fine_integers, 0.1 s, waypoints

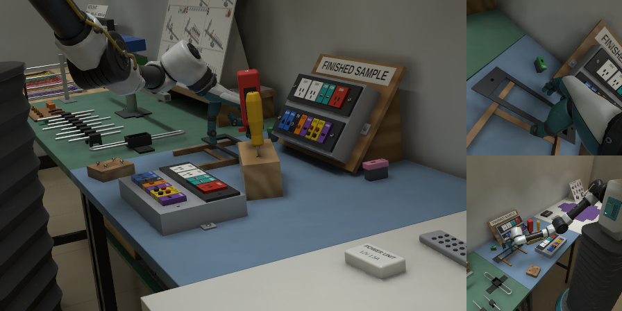R 577 -428 43, 0 1 -100, 49 -87 -1, 77, tips 15 1 124, 24 93 125, 6 93 125, -10 40 66, -21 39 59. Base. Camera -1176 -692 455, 96 15 -25, 12 -99 -10
57743,-42782,4267,-30335,-7856,34,7663,1467,109,12445,2370,9271,12541,646,9273,12533,-983,3985,6626,-2142,3915,5937,0,0,0

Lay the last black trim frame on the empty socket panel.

57845,-42793,2989,-30339,-7850,40,7764,1486,83,12440,2369,9267,12544,644,9266,12535,-985,3989,6641,-2130,3872,5899,88,39,-1
